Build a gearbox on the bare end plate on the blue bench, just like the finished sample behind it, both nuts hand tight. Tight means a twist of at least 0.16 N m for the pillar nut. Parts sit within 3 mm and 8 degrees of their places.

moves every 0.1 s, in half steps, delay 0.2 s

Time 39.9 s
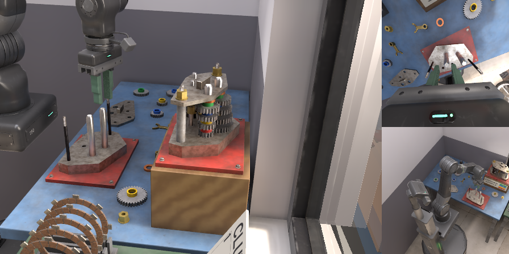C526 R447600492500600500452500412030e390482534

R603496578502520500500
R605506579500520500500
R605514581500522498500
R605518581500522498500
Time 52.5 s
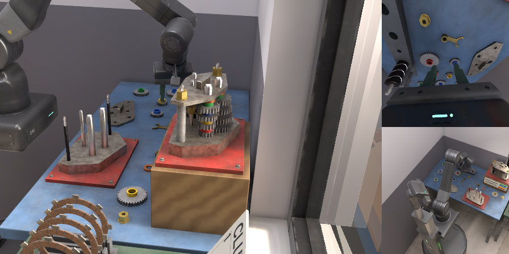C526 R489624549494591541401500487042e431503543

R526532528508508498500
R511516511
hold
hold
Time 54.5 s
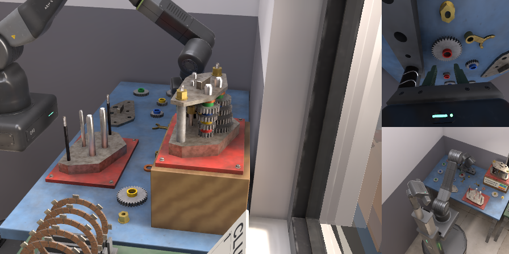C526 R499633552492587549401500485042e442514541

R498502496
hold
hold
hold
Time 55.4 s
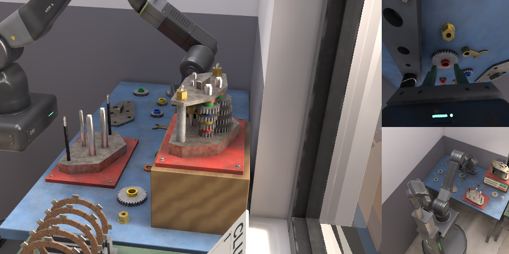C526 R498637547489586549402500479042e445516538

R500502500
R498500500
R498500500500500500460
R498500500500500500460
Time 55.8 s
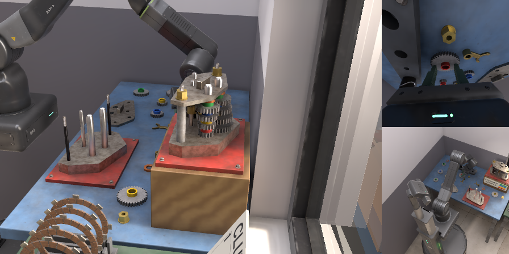C526 R498639548489586549402500479042e445518538

R498500500500500500460
R498498500
hold
R498498500500500498477
hold
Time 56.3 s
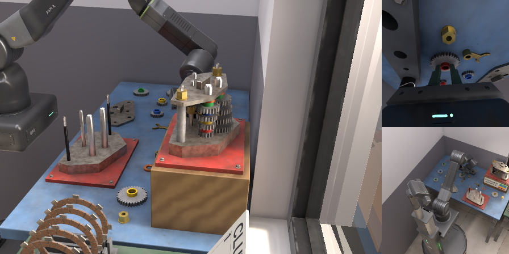C526 R498639548489586549402500479023e446518538

hold
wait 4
R496484498
R492466494500498500500
R477442479500490500500
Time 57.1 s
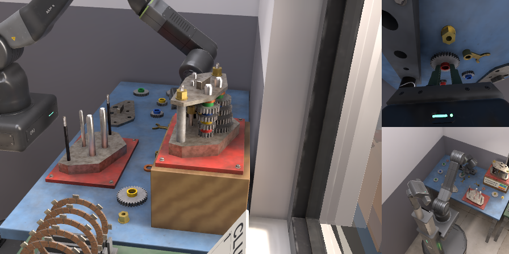C526 R498639548490586549402500479023e445518538

R460426460500482500500
R444416440500476500500
R432416430500470500500
R426420425500466500500
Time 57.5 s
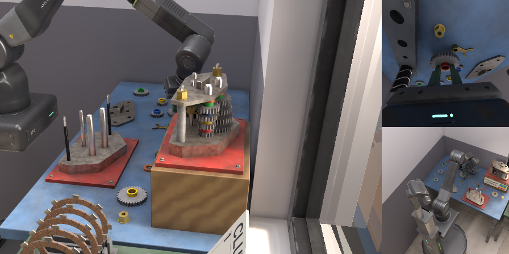C526 R492626542485587548405501470023e439511537

R425426423500464502500
R423432419500464502500
R421434417500464500500
R417438415500462500500
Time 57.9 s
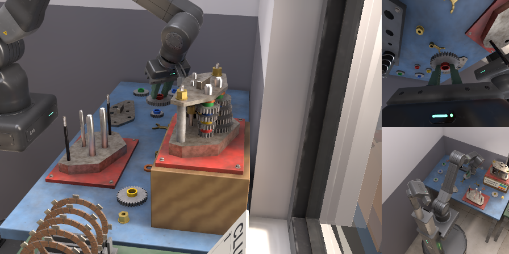C526 R476610525474587543415500448023e428501532

R415444413500460502500
R415454411500460502500
R417466411500462502500
R427488421500466500500
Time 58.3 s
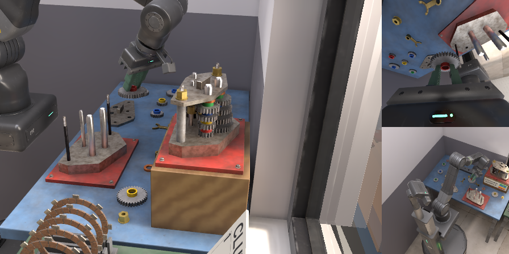C526 R459598507463587534433501426023e417494527

R442510438498472500500
R464524464498482502500
R485528487
R496518498500498500500
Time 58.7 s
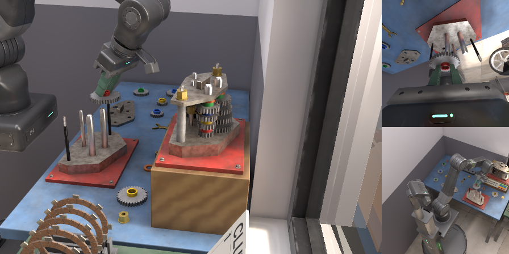C526 R445598492457587525450500413023e411492523

R498506500
hold
hold
hold
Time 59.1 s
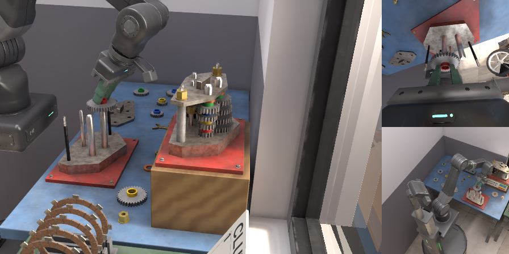C526 R444601491456587524452500412023e413493522

hold
hold
R500496504
hold
hold
R498498502
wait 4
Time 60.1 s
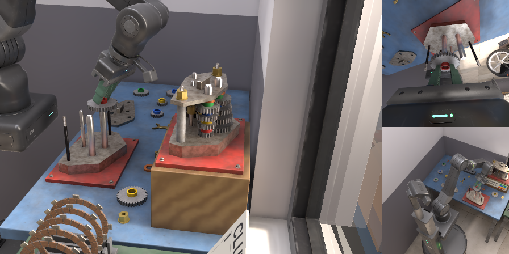C526 R445601491456587524452500412023e413493522

hold
R498502502
R496510502
R498518502
R498528500
R498546502
R498564502
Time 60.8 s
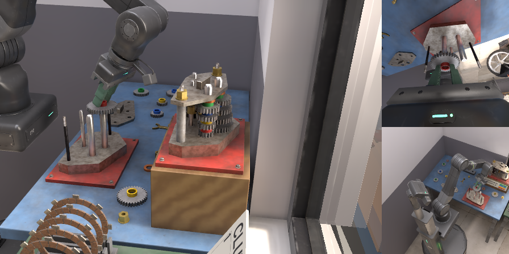C526 R444604491456587524452500412023e414494521

R498576502
R500576500
R498566500
R498552502
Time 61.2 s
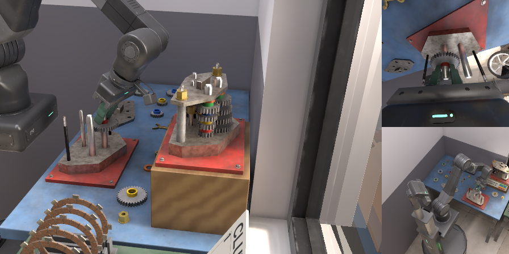C526 R444617491456586524452500412023e421499518

R498534502
R500516502
hold
hold
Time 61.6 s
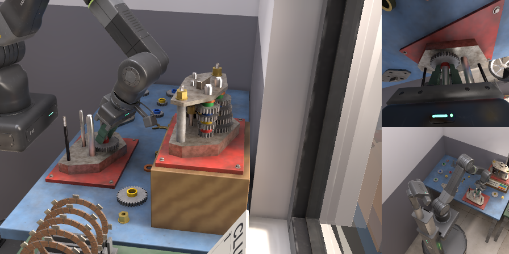C526 R444629491456587524452500412023e428505515

hold
R498500502500500500510
R498500502500500500509
hold
hold
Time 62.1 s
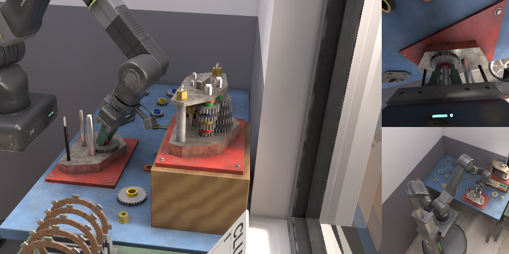C526 R444630491456587524452500412023e428506515

hold
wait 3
R498484500
R498464500
R498434502
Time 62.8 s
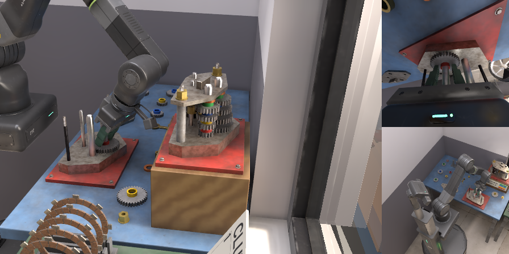C526 R444630491456586524452500412032e428506515

R500408502
R500390502
R500388504
R503406514500498502500
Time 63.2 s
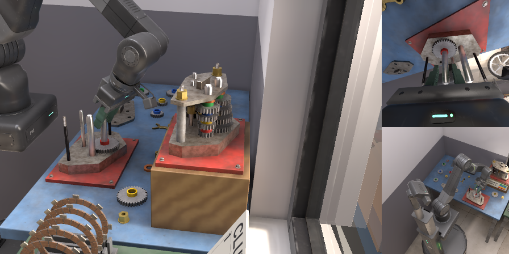C526 R444614491456587524452500412032e421499518

R512434529500496502510
R531466558500494500500
R547492585500492500500
R554514601500490500500
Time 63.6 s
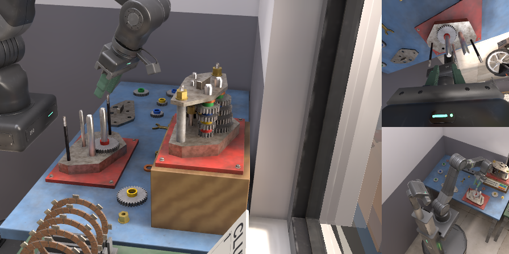C526 R447597495456587523454500411032e412492524

R558528606502488500500
R558536606502488500500
R558542606500488500500
R556544604500490500500
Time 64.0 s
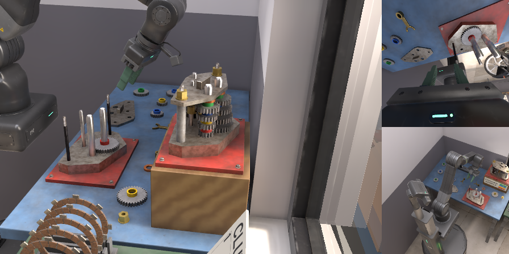C526 R459600516454587519461500408042e417493534

R554546603500490498500
R554550601502490498500
R554552599502488498500
R556552600500490498500
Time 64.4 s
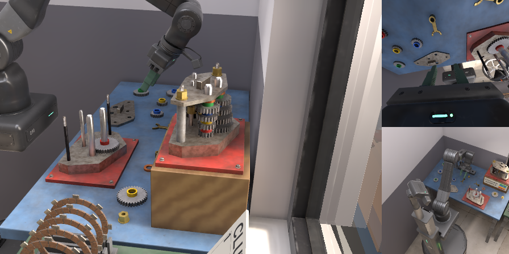C526 R471610539452587515469499405042e428500545

R554554599500490498500
R554556597500490500500
R552556595502490500500
R549556589502490498500
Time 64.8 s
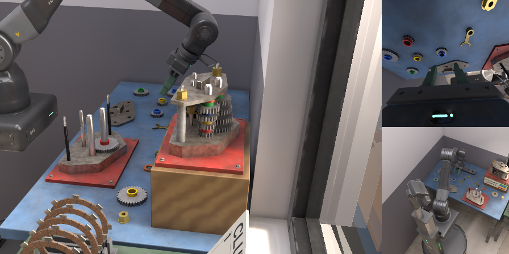C526 R483621560451587511477499403042e438510557

R543552577502492498500
R531538554500494498500
R518524531
R505512512
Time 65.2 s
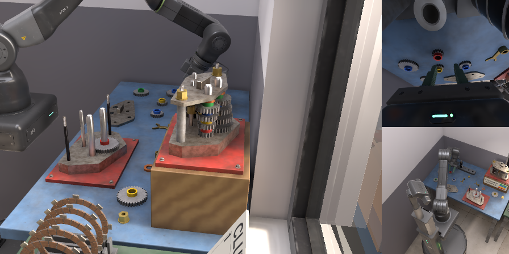C526 R493633578450586508484500401042e448524569

hold
hold
hold
hold
